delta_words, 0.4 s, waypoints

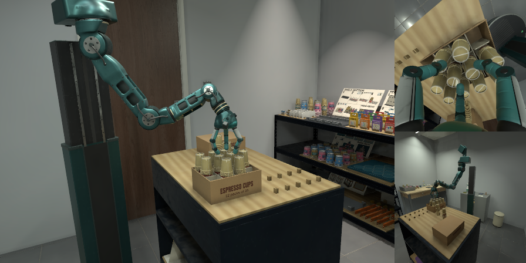R 103 327 1106, 0 100 0, -81 0 58, 61, tips 0 -39 152, 34 20 153, -34 20 153. Base. Camera 534, -1 22 98, 100 5 0

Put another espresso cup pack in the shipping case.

R right 16 up 7 away 145 tipaway 0 open 1t500500500i500501500m500500500 B500500500
